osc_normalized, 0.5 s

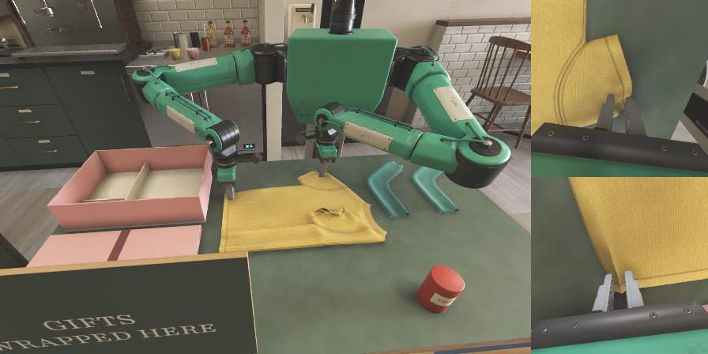R 458 -284 14, -1 0 -100, 96 28 -1, 17. L 282 -9 14, -1 0 -100, -96 -27 1, 16. Base. Camera 1023 -37 541, -77 -18 -61, -22 98 -2

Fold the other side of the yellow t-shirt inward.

[0.035, 0.012, -0.006, 0.003, -0.009, -0.001, 0.97, 0.038, 0.011, 0.000, 0.000, 0.001, -0.005, 1.00, 0.000, 0.000, 0.000]
